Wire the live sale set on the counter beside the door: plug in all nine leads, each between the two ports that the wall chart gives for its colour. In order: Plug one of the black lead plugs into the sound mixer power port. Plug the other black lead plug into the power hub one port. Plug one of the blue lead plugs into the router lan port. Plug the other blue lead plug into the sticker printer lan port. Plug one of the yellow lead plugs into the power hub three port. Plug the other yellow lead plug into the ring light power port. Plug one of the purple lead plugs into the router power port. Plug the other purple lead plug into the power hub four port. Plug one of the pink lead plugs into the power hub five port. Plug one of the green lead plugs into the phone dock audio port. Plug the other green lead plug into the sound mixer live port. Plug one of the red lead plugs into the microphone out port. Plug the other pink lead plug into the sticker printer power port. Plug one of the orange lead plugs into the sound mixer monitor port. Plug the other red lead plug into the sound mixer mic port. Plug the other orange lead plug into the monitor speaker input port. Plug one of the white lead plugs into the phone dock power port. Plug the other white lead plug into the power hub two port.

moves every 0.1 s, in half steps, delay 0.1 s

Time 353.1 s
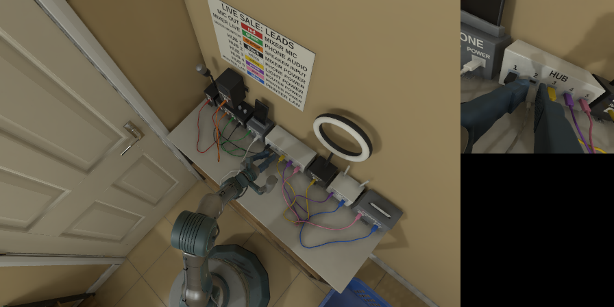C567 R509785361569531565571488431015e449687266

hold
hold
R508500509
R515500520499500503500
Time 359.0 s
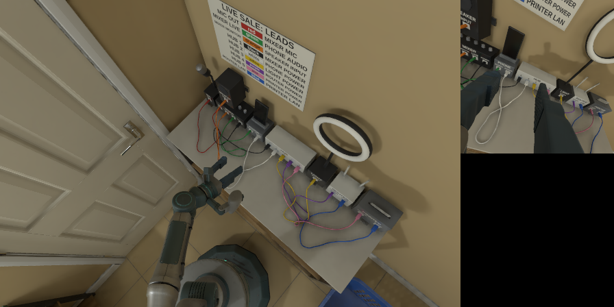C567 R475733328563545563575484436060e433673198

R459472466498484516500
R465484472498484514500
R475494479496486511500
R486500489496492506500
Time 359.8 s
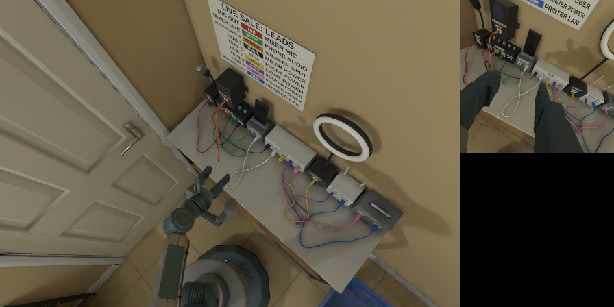C567 R465728320546554570586493449060e432678182

hold
hold
hold
hold
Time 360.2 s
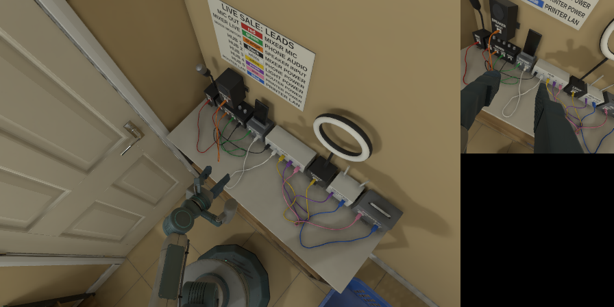C567 R465728320546554570586493449060e432678182

hold
hold
hold
hold
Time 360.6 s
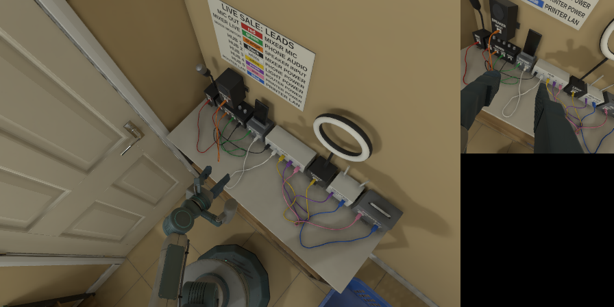C567 R465728320546554570586493449060e432678182

done
